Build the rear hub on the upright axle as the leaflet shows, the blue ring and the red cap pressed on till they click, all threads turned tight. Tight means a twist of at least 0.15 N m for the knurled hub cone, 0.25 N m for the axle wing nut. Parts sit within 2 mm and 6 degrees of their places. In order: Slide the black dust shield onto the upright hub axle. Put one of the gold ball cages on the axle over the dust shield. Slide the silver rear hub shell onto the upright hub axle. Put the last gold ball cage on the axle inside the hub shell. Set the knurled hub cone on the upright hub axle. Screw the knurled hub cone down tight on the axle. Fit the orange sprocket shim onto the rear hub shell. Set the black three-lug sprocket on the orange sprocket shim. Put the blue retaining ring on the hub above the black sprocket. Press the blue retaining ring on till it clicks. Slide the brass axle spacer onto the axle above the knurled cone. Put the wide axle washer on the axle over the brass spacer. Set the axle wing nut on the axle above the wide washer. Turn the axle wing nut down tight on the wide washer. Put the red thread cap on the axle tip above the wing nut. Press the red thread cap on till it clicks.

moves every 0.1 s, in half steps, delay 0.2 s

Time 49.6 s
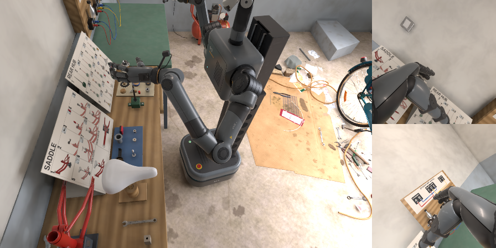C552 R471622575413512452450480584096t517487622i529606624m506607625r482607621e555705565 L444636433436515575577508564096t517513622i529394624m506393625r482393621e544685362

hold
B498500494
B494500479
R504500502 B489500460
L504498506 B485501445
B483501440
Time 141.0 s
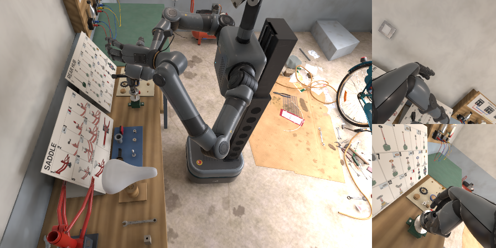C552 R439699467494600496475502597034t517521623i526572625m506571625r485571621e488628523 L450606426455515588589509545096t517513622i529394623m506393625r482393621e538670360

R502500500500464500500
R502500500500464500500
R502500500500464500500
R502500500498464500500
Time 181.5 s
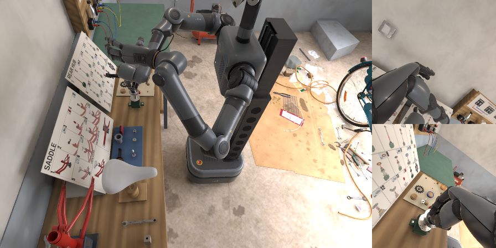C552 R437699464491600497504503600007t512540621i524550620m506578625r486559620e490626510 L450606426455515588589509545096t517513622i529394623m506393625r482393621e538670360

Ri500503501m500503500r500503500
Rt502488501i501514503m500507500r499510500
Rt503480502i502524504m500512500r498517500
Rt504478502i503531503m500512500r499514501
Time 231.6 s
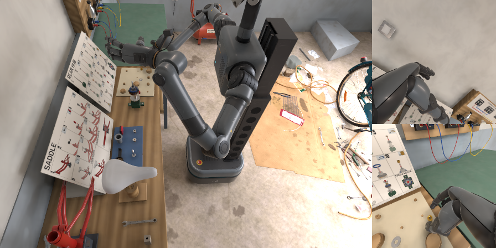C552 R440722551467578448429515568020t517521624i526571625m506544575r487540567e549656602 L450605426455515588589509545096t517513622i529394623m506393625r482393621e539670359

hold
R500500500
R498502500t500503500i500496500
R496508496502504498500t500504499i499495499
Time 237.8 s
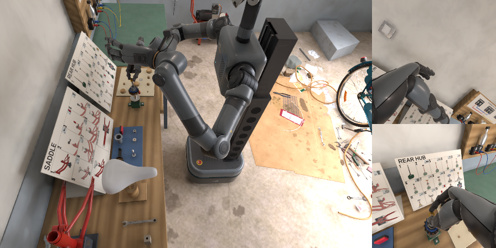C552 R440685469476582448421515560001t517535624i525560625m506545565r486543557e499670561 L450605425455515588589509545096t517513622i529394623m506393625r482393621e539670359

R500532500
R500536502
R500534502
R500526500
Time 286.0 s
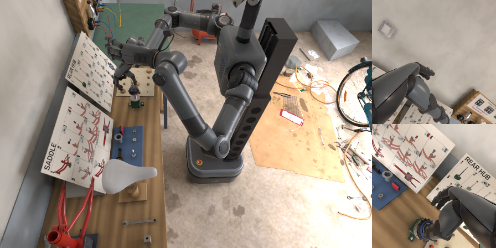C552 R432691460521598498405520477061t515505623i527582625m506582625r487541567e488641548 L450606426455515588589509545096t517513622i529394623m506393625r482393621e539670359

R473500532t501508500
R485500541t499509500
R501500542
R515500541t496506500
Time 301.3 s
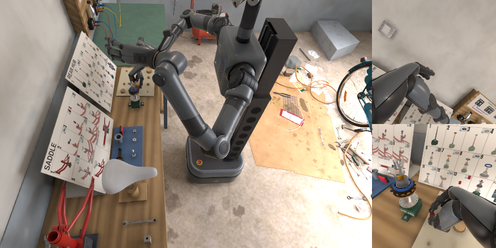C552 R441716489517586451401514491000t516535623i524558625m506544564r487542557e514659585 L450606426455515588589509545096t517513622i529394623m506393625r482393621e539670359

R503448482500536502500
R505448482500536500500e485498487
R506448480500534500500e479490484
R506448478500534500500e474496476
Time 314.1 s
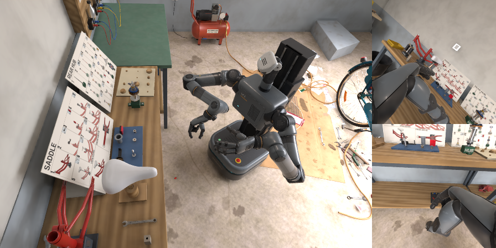C552 R531755427501586449403514522019t516522623i526570625m506544575r487540567e523738527 L554694385416515553554509584096t517513622i529394623m506393625r482393621e665757373

R502540500e500542498 L502540500e492540499
R502536502e500540498 L502536500e490538497
R502530502e500538496 L504530502e488534495
R502522500e500528496 L504522502e488524497
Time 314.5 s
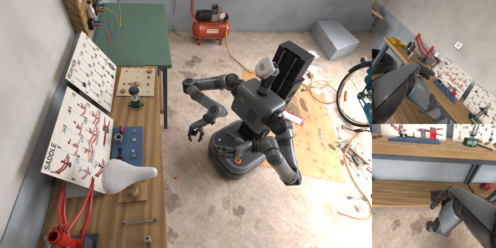C552 R531764427501586449403514522019t516522623i526570625m506544575r487540567e523747527 L554702385416515553554509584096t517513622i529394623m506393625r482393621e665766373

R502516500e500518496 L502514502e490516499
L502510500
hold
hold
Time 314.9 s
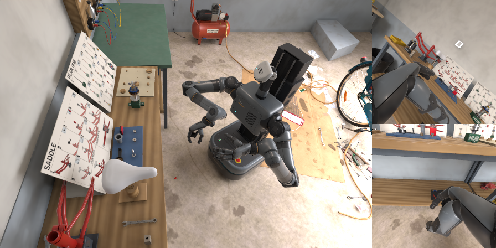C552 R531767427501586449403514522019t516522623i526570625m506544575r487540567e523751526 L554705385416515553554509584096t517513622i529394623m506393625r482393621e665769372

hold
R502506502 L502504502
R502514500e500514498 L502512502e492512499
R502524500e500528498 L504524502e492524497
R502536500e500540498 L502536500e492536497
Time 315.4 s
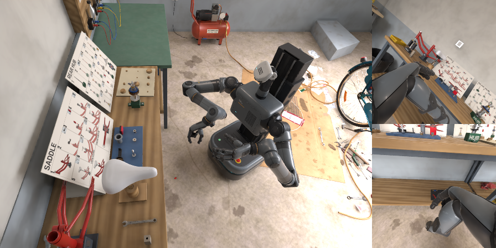C552 R531768427501586449403514522019t516522623i526570625m506544575r487540567e523752527 L554706385416515553554509584096t517513622i529394623m506393625r482393621e665770372

R502544502e500546498 L502544500e494544500
R502554502e502550500 L502554500e496552502
R502558500e502554500 L502558500e498554504
R502552500e502550500 L502552500e498550502
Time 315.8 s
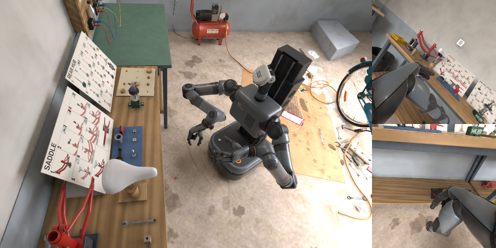C552 R531776427501586449403514522019t516522623i526570625m506544575r487540567e523761527 L554714385416515553554509584096t517513622i529394623m506393625r482393621e665780372

R502546500e500544500 L504544502e494544500
R502542500e500544498 L504544502e494544500
R500544500e500546498 L502546500e494544500
R500544500e500546498 L502544500e492544499
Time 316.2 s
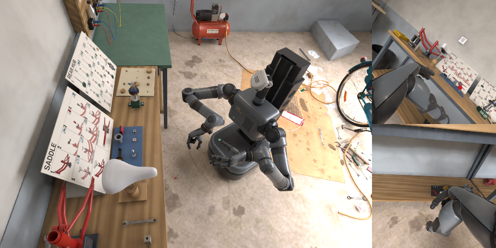C552 R531787427501586449403514522019t516522623i526570625m506544575r487540567e523771527 L554725385416515553554509584096t517513622i529394623m506393625r482393621e665790373

R502544502e500548498 L502544500e492544499
R502544502e500546498 L502544500e494544500
R502544500e500546498 L502544500e494544500
R502544500e500546498 L502544500e494544500
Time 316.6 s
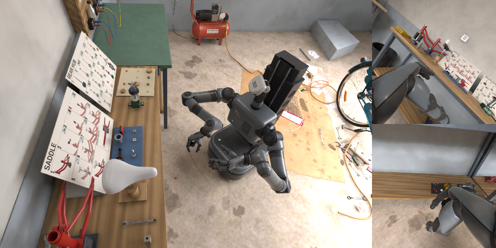C552 R531796427501586449404514522019t516522623i526570625m506544575r487540567e523780527 L554734385416515553554509584096t517513622i529394623m506393625r482393621e665799373

R502544500e500546498 L502546502e494544500
R502544502e500546500 L502546502e494544500
R500542502e500546498 L502542500e492544499
R500536500e500542498 L502534500e490538497
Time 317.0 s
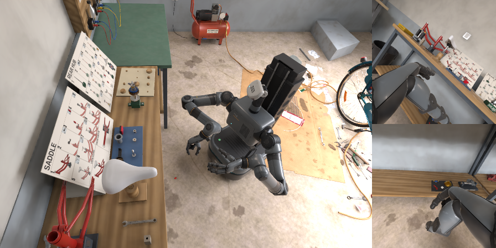C552 R531806427501586449403514522019t516522623i526570625m506544575r487540567e523790527 L554744385416515553554508584096t517513622i529394623m506393625r482393621e665809373

R502526500e500532496 L502524502e490528497
R502512500e500518498 L502512502e492514497
hold
hold
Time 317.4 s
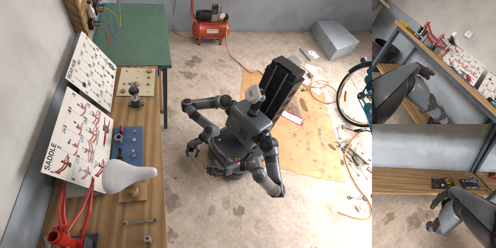C552 R531812427501586449403514522019t516522623i526570625m506544575r487540567e523796526 L554750385416515553554508584096t517513622i529394623m506393625r482393621e664814372

hold
R502502500500498502500
R503492492498494504500
R504476480493486510500
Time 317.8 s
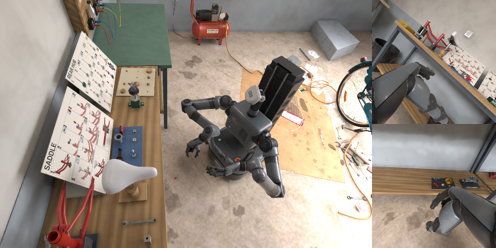C552 R531812427501586449403513522019t516522623i526570625m506544575r487540567e523796526 L554750385416515553554509584096t517513622i529394623m506393625r482393621e664814372

R505458466489476517500
R503448460484470523500
R491458459480478523500e502508498
R475470462476488522500e502520504
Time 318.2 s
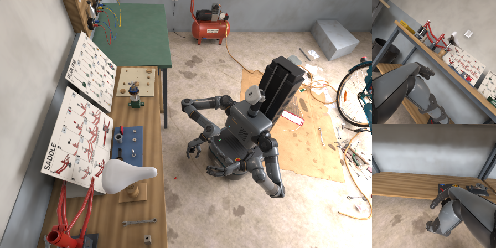C552 R531804421500582443400503506019t516522623i526570625m506544575r487540567e523793526 L554750385416515553554509584096t517513622i529394623m506393625r482393621e664814372

R467478463474490526500e504528504
R467476461473488532500e504532506
R471474464473486536500e506532506
R477476466475484540500e505532510
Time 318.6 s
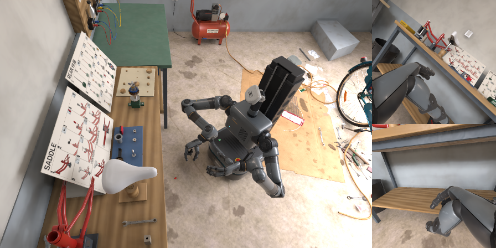C552 R525797412490570429401484497019t516522623i526570625m506544575r487540567e523798527 L554750385416515553554509584096t517513622i529394623m506393625r482393621e664814372

R486478469478482546500e507538509
R496484472482480553500e507536511
R508496475487478559500e509538511
R522508478493476562500e509536513
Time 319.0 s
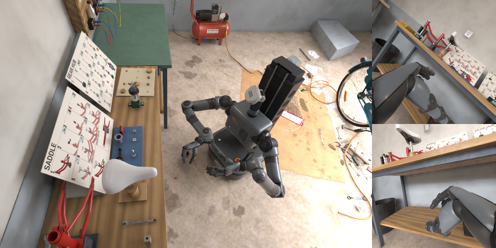C552 R520791404479553418413451490019t516522623i526570625m506544575r487540567e524804529 L554750385416515553554509584096t517513622i529394623m506393625r482393621e664814372

R536524477499474562500e511540509
R534562479511474565500e513540513
R509634483527480564500e513538519 L502502500
R488700493543484564500
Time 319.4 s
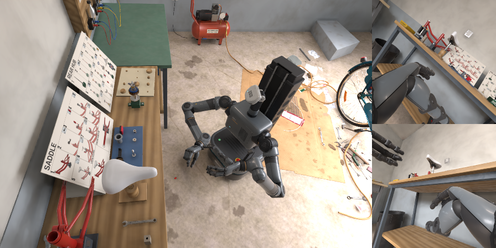C552 R526796399472543414447418477019t516522623i526570625m506544575r487540567e526811531 L554750385416515553554509584096t517513622i529394623m506393625r482393621e664814372

R481740513556484560500
R477760538564482557500e514530525
R469776568570482552500e512522525
R469768596571482546500e512520523
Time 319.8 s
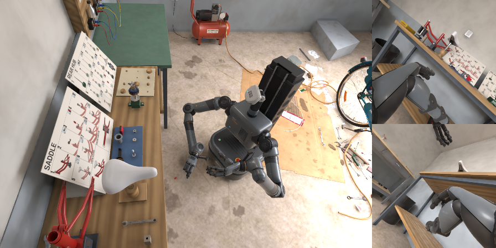C552 R522843401458557429491420441019t516522623i526570625m506544575r487540567e529818536 L554750385416515553554509584096t517513622i529394623m506393625r482393621e665814372

R475736610565480537500
R479700615560480531500
R482662609552484524500
R487622593541488517500
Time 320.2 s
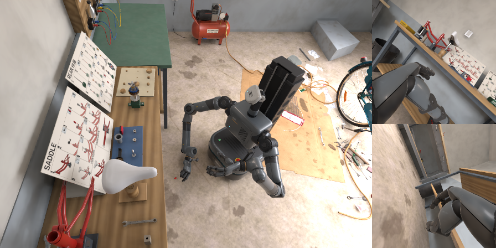C552 R515895424446571454520458412019t516522623i526570625m506544575r487540567e532822542 L554750385416516553554509584096t517513622i529394623m506393625r482393621e665814372

R493584570529490512500
R497546542517494507500
R499516514
hold
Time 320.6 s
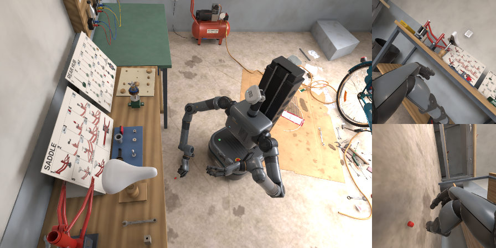C552 R513915439442574466530481407019t516522623i526570625m506544575r487540567e533824544 L554751385416515553554509584096t517513622i529394623m506393625r482393621e665814372

R502498498
hold
hold
hold
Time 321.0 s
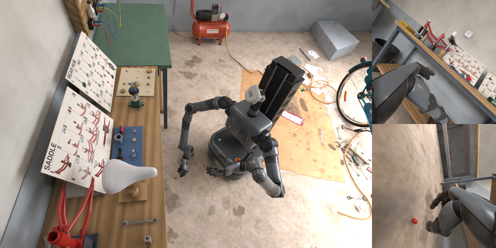C552 R513915440442574467530482406019t516522623i526570625m506544575r487540567e533824544 L554750385416515553554509584096t517513622i529394623m506393625r482393621e665814372

hold
R504500500
hold
R502500500
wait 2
R492516497500496502500t501502500i500498499
R484532497498494504500t501507499i499492498m500500499r500500499
